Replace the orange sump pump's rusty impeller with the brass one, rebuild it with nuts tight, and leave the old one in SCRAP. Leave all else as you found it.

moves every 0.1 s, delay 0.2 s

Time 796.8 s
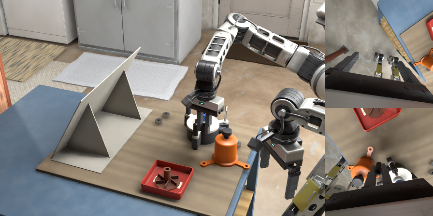C532 R532710557499600500417500556016e560649622 L566686463500600500470500595110e629642430

R530477535500506499500
R525478539501506500500
R519481542501506499500
R513486542500506499500
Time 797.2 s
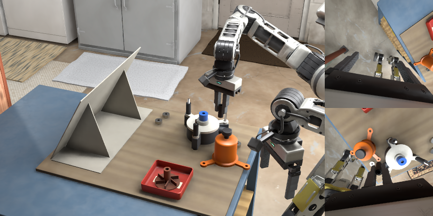C532 R546700571499600499423500563016e569647637 L566686463500600500470500595110e629642430

R508502535500505499500
R504516525501503500500
R501517514
R500509505
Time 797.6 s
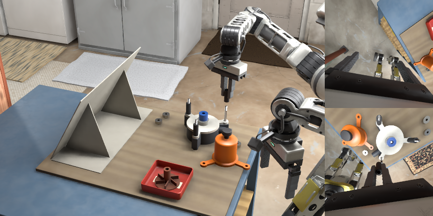C532 R552697587500600499428500569016e580654651 L566686463500600500470500595110e629642430

R500504500
hold
hold
hold
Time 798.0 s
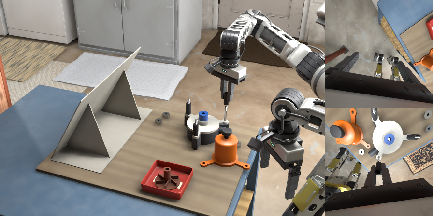C532 R552701589500600500428500570016e582657654 L566686463500600500470500595110e629642430

hold
R500503500
R500507500e502498501
R500510501e502500502
R500511500
R501513500
